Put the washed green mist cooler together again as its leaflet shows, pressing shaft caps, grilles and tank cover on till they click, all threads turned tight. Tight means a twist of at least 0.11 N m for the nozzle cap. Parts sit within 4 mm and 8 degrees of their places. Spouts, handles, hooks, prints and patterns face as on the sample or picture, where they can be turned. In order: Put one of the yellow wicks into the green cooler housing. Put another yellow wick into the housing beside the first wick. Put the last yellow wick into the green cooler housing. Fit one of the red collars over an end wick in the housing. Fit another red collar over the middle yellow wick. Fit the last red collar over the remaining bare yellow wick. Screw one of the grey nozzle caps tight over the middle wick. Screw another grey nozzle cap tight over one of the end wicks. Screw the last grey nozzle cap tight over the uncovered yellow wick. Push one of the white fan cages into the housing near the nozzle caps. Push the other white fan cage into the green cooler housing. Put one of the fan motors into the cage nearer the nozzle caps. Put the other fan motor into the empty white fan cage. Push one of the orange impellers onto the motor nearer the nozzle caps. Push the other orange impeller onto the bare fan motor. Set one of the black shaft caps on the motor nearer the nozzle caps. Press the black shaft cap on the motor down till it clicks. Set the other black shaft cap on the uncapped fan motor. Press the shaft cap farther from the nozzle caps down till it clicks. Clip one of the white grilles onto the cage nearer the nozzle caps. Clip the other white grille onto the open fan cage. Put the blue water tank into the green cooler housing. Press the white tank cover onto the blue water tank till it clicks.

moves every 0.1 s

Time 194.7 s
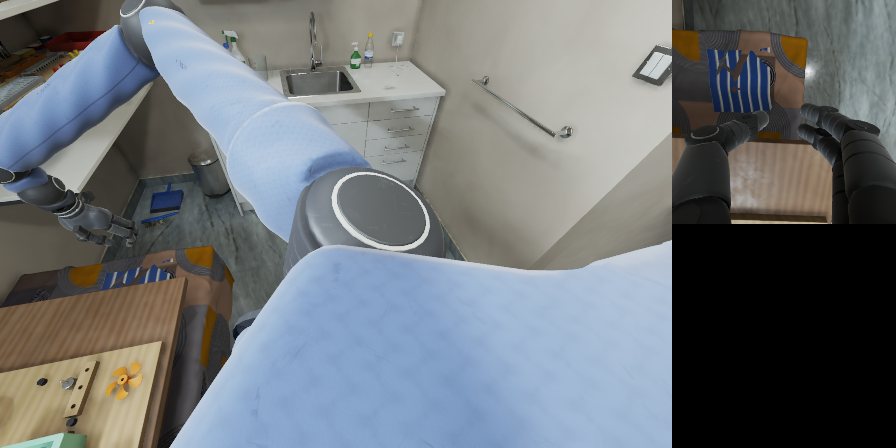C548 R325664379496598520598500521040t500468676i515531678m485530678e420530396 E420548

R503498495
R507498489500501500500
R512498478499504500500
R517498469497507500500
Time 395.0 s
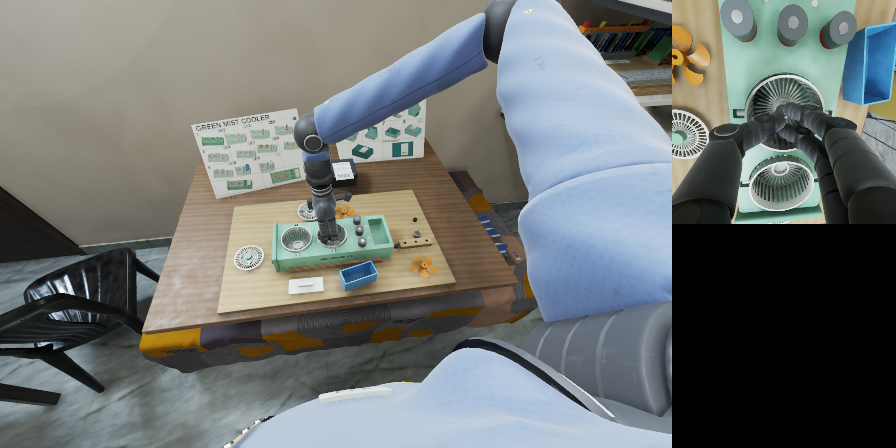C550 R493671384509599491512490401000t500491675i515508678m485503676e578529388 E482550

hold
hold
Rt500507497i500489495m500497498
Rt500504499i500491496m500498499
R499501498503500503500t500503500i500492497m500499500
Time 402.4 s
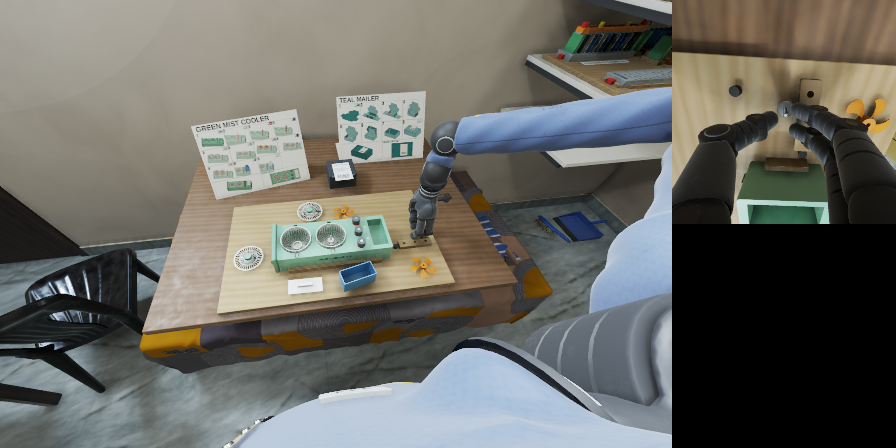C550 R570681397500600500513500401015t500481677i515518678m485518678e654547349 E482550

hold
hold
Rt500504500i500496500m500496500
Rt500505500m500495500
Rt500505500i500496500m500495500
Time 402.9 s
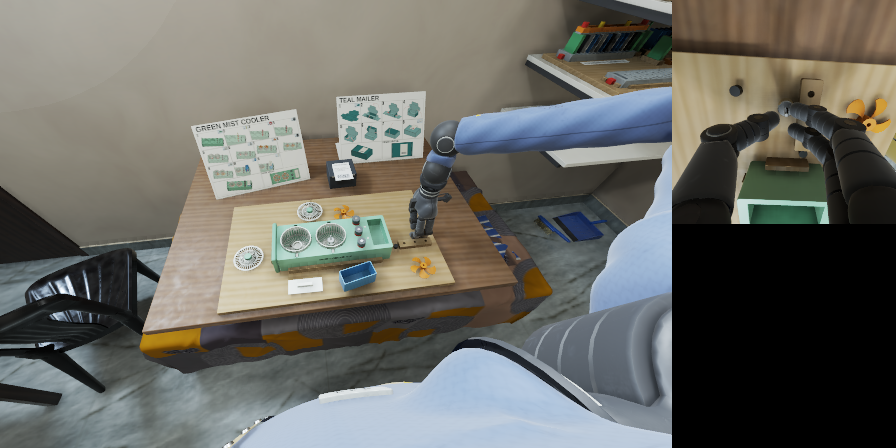C550 R570681397500600500513500401009t500484677i515515678m485515678e654547348 E482550

Rt500505500i500496500m500495500
Rt500505500i500496500m500495500
Rt500505500i500495500m500495500
Rt500504500i500495500m500495500
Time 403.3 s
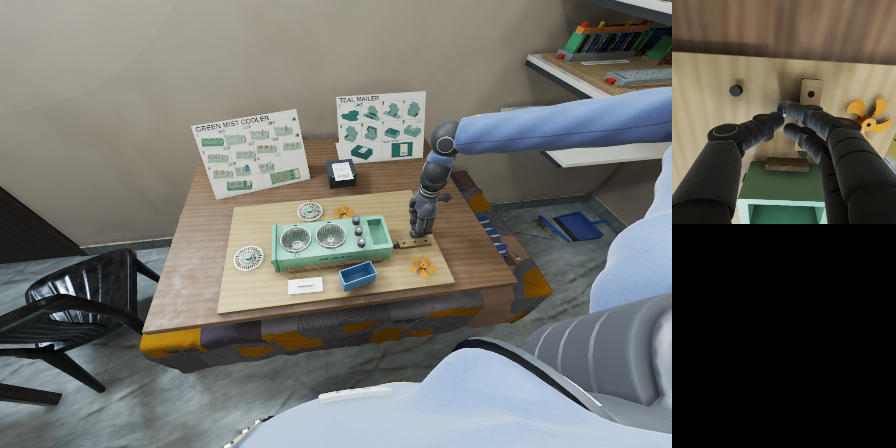C550 R570681397500600500513500401000t500489677i515511678m485510678e654547348 E482550

Rt500502499i500499499m500498499
R499498498t500506497i500496498m500496498
R499493498t500511494i500492496m500493496
R499487499t500512494i500490495m500492496
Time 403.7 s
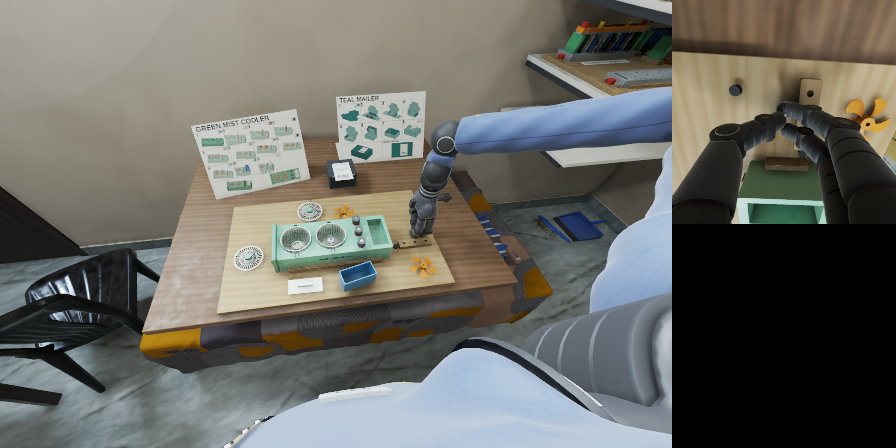C550 R570680397500600500513500401000t500492676i515511678m485506677e654547348 E482550

R496476499i500489495
R491466497
R480460496499500500500t500510496e494485505
R469460494498500499500e483482516
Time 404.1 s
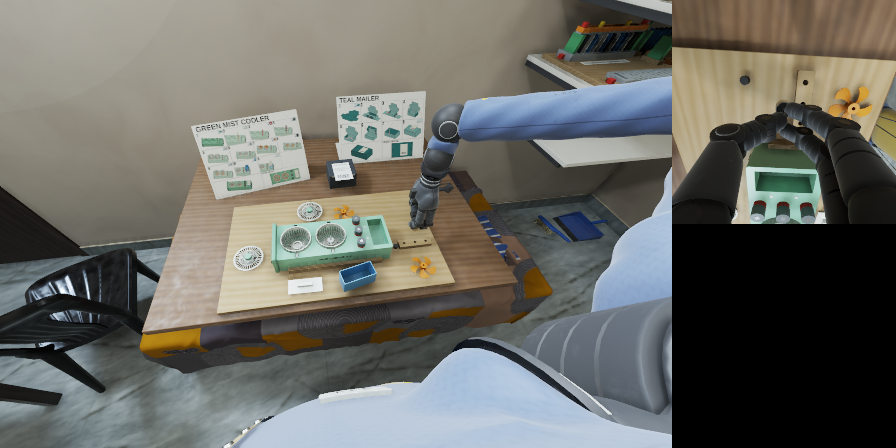C549 R566667396500600500513500401000t500493675i515510677m485504676e654542348 E482550

R458465494e474483524
R451473493499500498500e468485529
R448481491e462488531
R446485490498500499500e460487531
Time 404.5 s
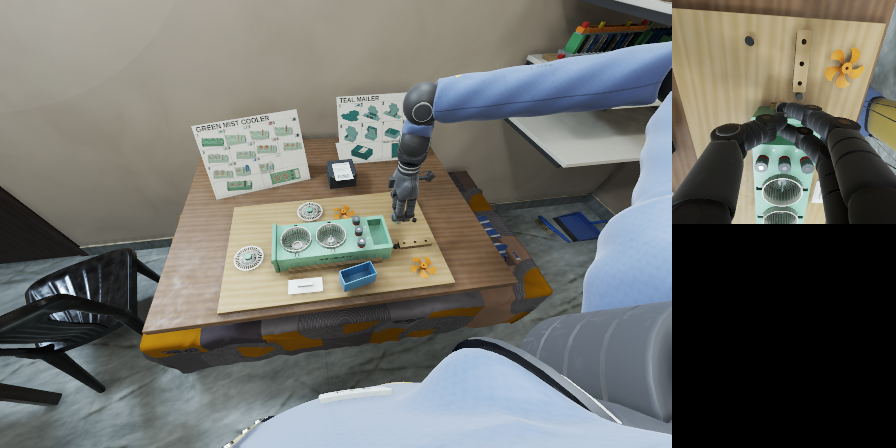C550 R546656393502600499513499401000t500493675i515511677m485504676e641535360 E482550

R446490490e452478531
R445493490499500499500e448479531
R446495491499500499500e450490528
R446497490e451497525
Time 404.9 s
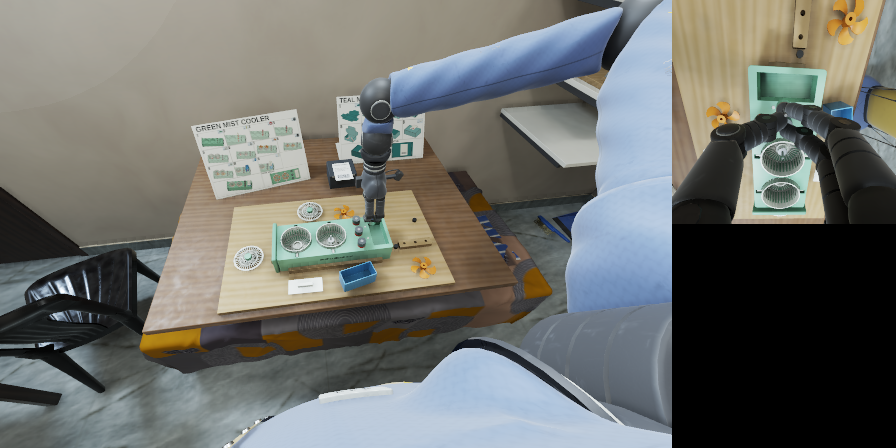C550 R523653389504600497513497401000t500493675i515511677m485504676e618527374 E482550

R446499490499500500500e451499523
R446499491498500500500e450501521
R446499491e449501518
R446500490499500499500e448502517
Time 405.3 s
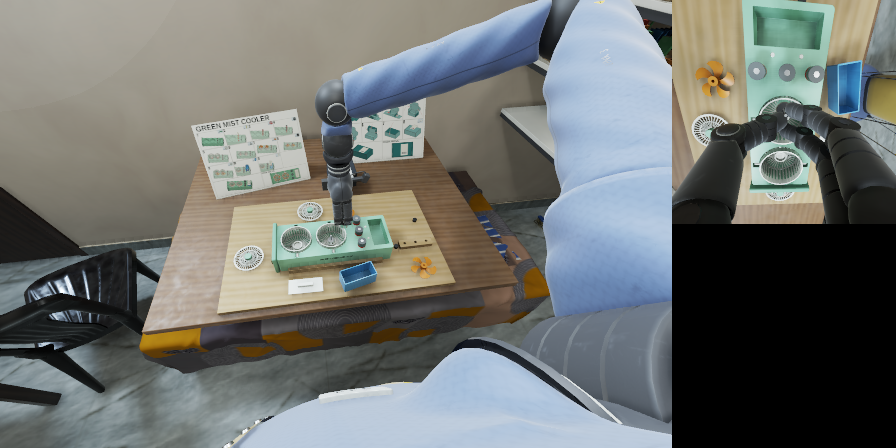C550 R500653386505600495513494401000t500493675i515511677m485504676e595526383 E482550

R446500490e446502515
R446501491499500500500e442488510
R448503491499500500500e442488507
R453503492
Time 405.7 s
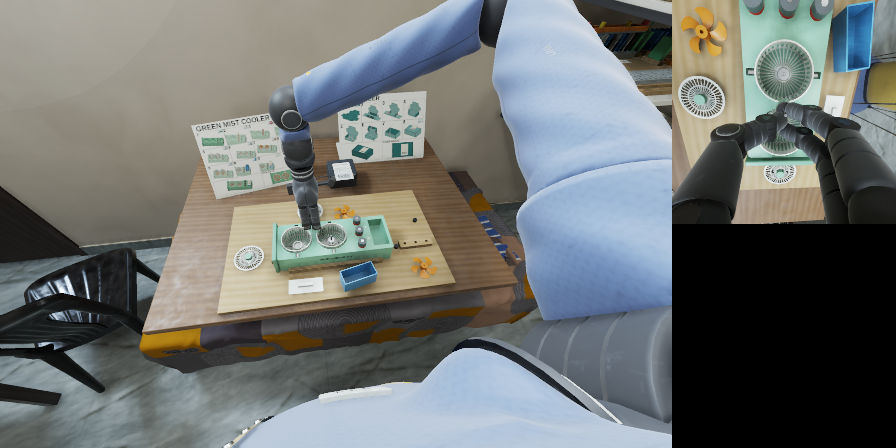C550 R477654382507600493513492401000t500493675i515511677m485504676e569522388 E482550

R462506492500500500500
R471509494
R482513497
R492516498
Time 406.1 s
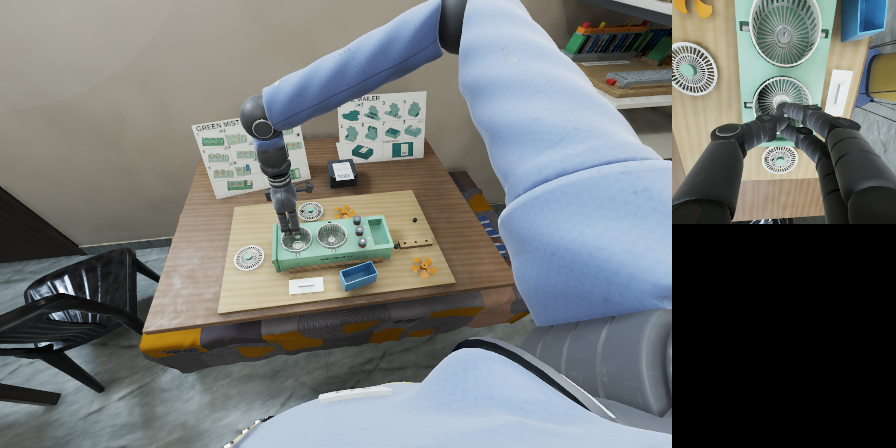C550 R465659380507599493513492401000t500493675i515511677m485504676e556526390 E482550

R498520498
R499521498e495513502
R499517498e498512502
R499510499e498508501
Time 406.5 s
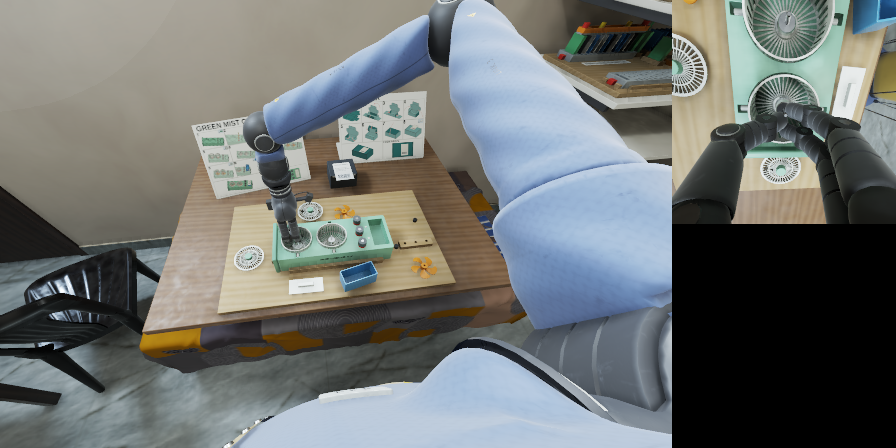C550 R464668380507599493513492401000t500493675i515511677m485504676e554532391 E482550

R500503499e502506501
Re501502500
hold
R499499499i500488495
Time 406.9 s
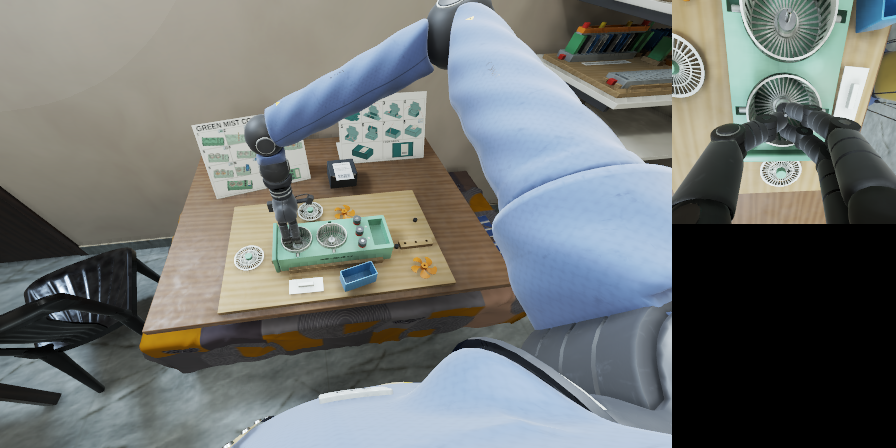C550 R464669380507600493513492401000t500493675i515511677m485504676e554532391 E482550

hold
hold
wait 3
R500499498
hold
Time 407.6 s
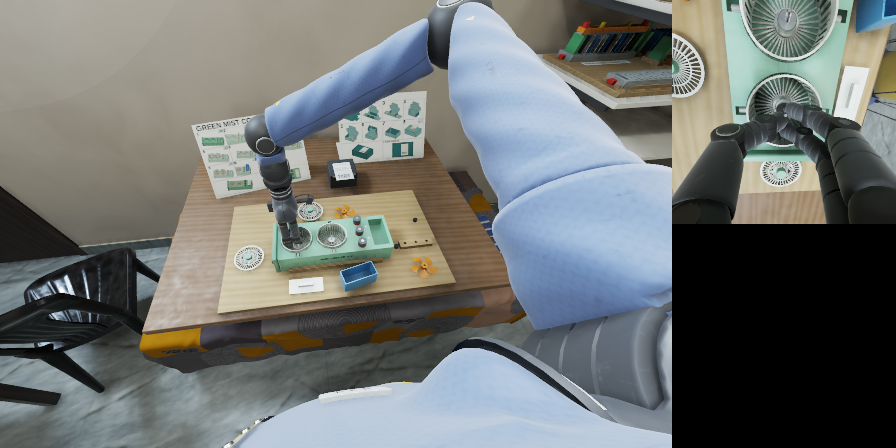C550 R464669380507600493513492401000t500493675i515510677m485504676e554532391 E482550

hold
hold
R499501499501500499500
R498504499
R498506498
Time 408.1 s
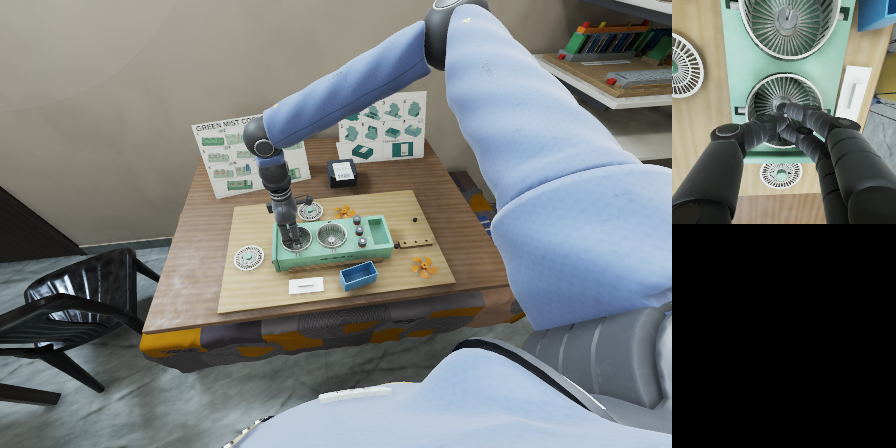C550 R464670380507600494513493401000t500493675i515510677m485504676e553533391 E482550

R499505499501500500500
hold
R500500498
hold
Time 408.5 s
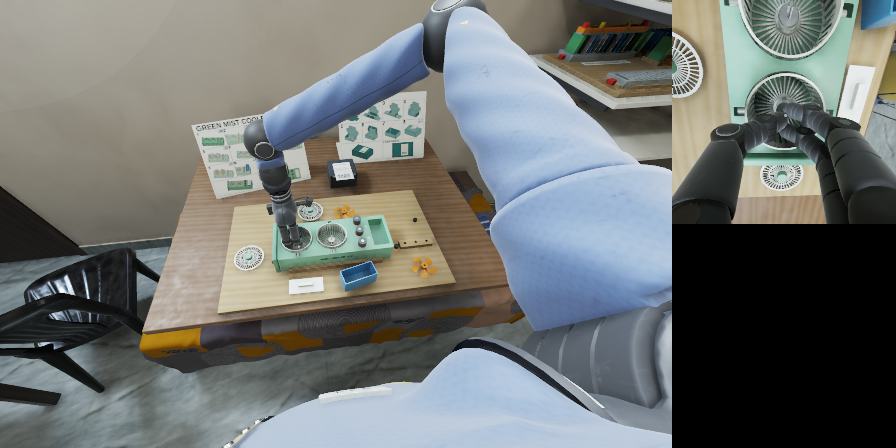C550 R464671380507600494513494401000t500493675i515510677m485504676e552534391 E482550

hold
Rt500507497i500490496m500495498
Rt500504498i500492497m500497499
R500501498t500502499i500493498m500499500
R501503498503500504500t500501500i500494498m500499500
R501505497506500507500t500501500i500495498m500500501
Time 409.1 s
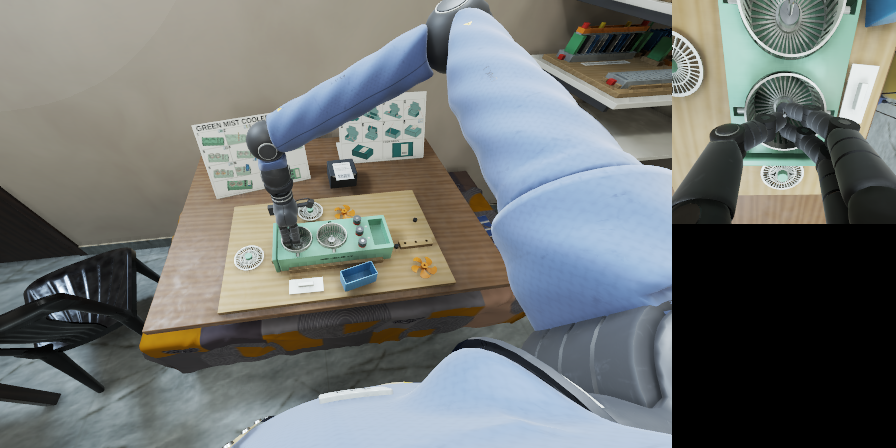C550 R464672380504600497513497401000t500492676i515510677m485505677e555534391 E482550

R502507496504500506500t500501500i500496499
R501507497i500497499m500501500
R500509497i500498500
R500510497t500501500i500499500
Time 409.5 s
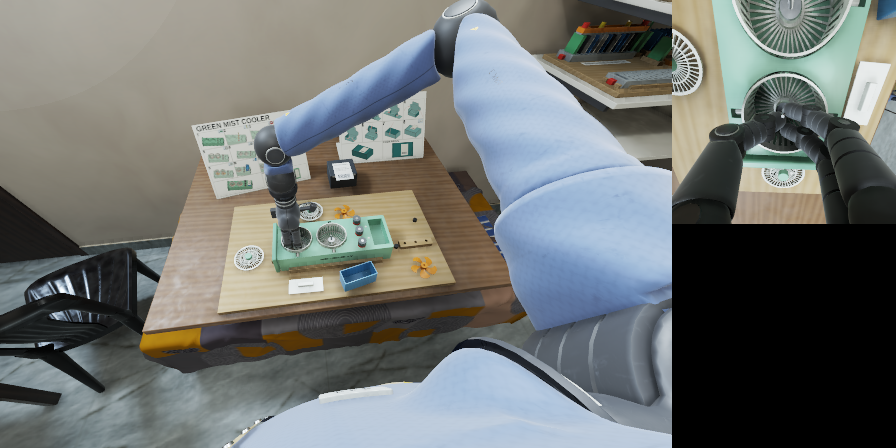C549 R463674380500600500513500401000t500491676i515509677m485506677e558536392 E482550

R500510497500500500500m500501500
R501511496
Rt500501500i500499500
R501511497
hold
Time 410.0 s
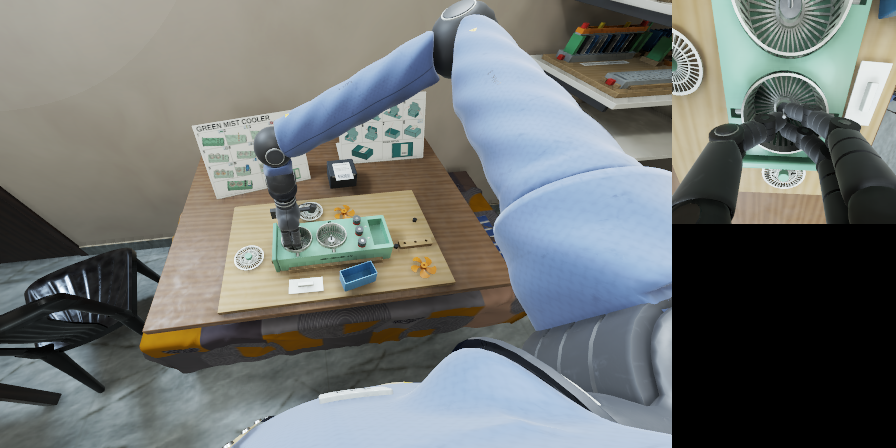C549 R463674380500600501513501401000t500492675i515510677m485506677e557537392 E482550

Ri500499501
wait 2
R501509496i500499500
R501506496i500499500m500501500
R501504496t500498500i500502500m500502500
R502501497t500497500i500503500m500504500
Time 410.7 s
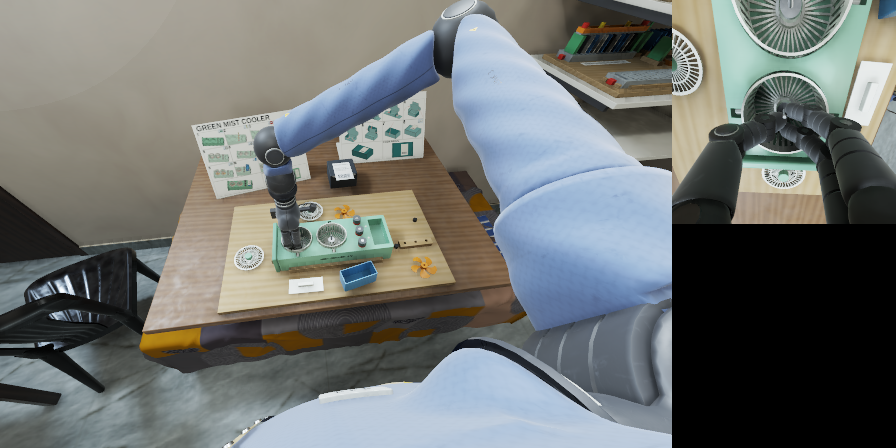C549 R464674380500600501513501401000t500491675i515511677m485506676e558536392 E482550

R502498497t500495500i500505500m500505500
R501494497t500493501i500506501m500510501
R500486497t500493501i500506501m500512502
R499480497i500503501m500513503e502485498
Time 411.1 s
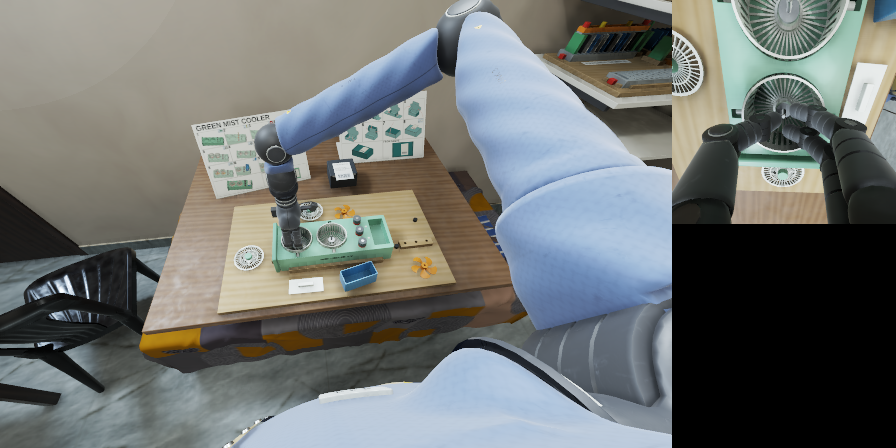C550 R464671379500600500513500401007t500484676i515516677m485512676e559535391 E482550

R499477498i500500501e503484498
R499478498m500501501
R499484499m500498500
R500491499
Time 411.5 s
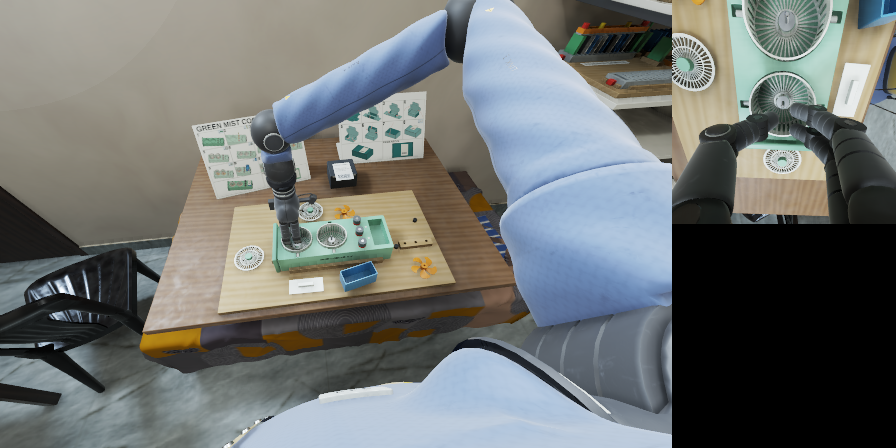C550 R464663379500600500513500401013t500482676i515517678m485518678e560529391 E482550

hold
R499498499m500499500
hold
hold
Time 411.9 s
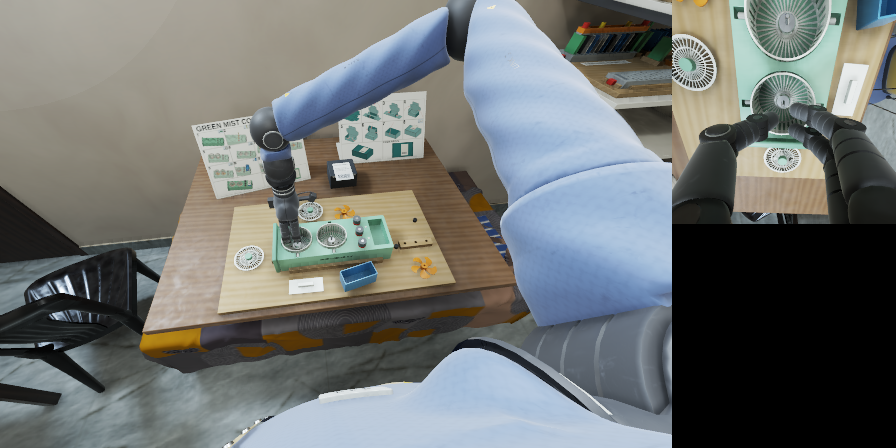C550 R464662379500600500513500401012t500482676i515517678m485517678e561528390 E482550

hold
Rt500496502i500504501m500504501
Rt500479507i500521506m500521506
Rt500455507i500546506m500546506
Rt500437500i500562500m500562500
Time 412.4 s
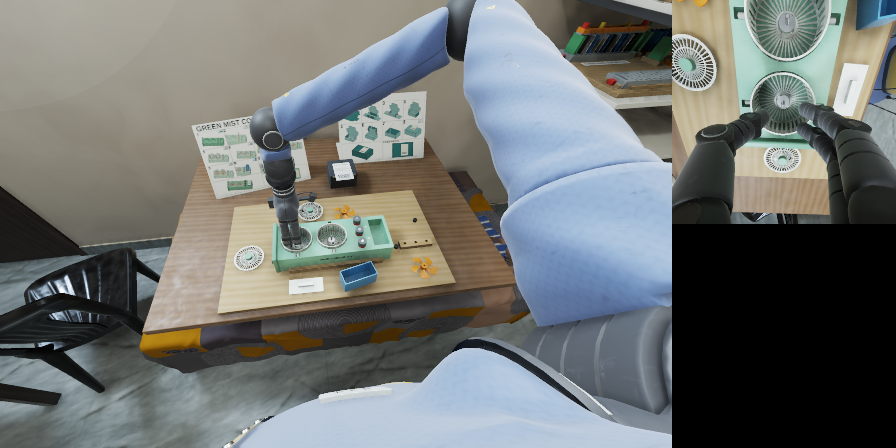C550 R464662379500600500513500401055t500460683i515538684m485538684e560528390 E482550

Rt500451495i500549495m500549495
Rt500470492i500531493m500531493
Rt500486495
hold
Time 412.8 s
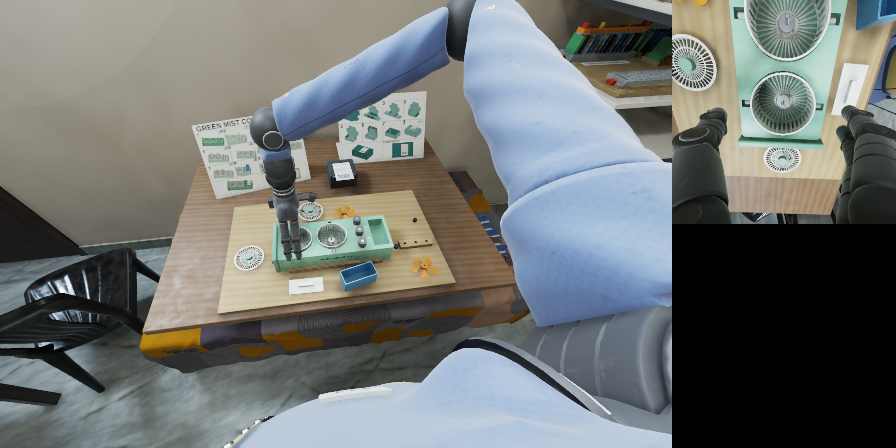C550 R464662379500600500513500401152t500410677i515588679m485588679e560528390 E482550

Rt500497499
R500498500t500509500i500492500m500493500
R501498501t500513500i500489500m500489500
R504499503t500511499i500489499m500489499
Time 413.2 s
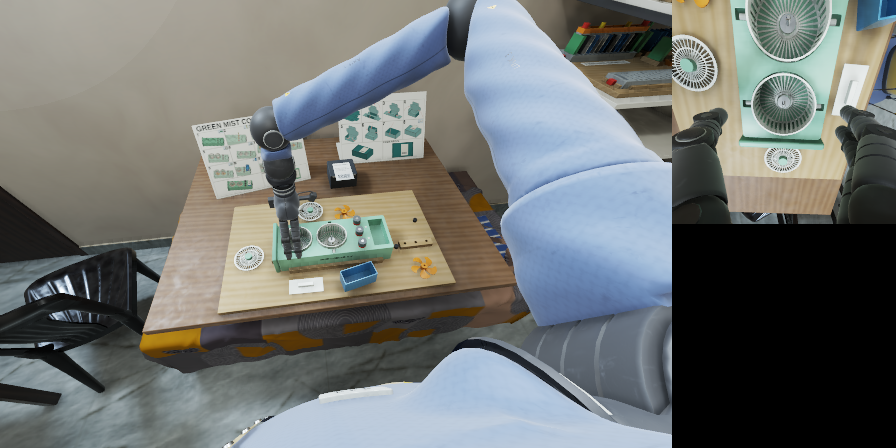C550 R464662379500600500513500401144t500415677i515582679m485582679e561528390 E482550

R506499505t500509499i500490499m500490499
R509499509t500507500i500489500m500490500
R512499512t500507500i500488500m500488500
R514499515t500506500i500488500m500488500
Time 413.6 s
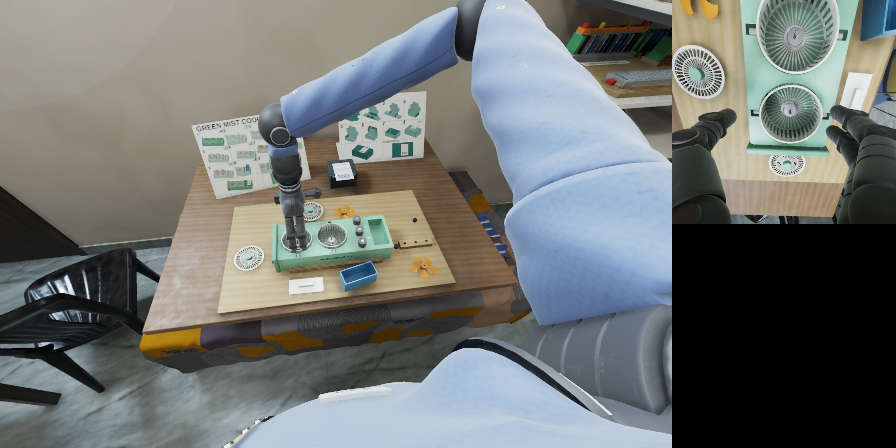C550 R468662383500600500513500401120t500426677i515568678m485569678e566529390 E482550

R516499517t500507500i500489500m500489500
R519499520t500508500i500488500m500488500e518497497
R520498521t500508500i500488500m500488500e519498497
R520498522t500509500i500488499m500488500e520499497
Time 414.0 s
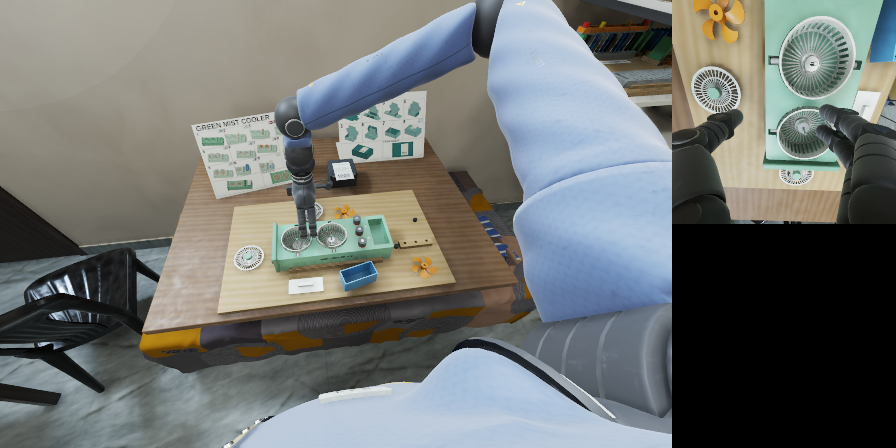C550 R477662392500600500513500401097t500435677i515554678m485554678e573527389 E482550

R520499521t500509500i500488493m500488494e519500497
R521499522t500510500i500488488m500488489
R520498522t500509500i500487484m500487483
R521499523t500509499i500489489m500489488
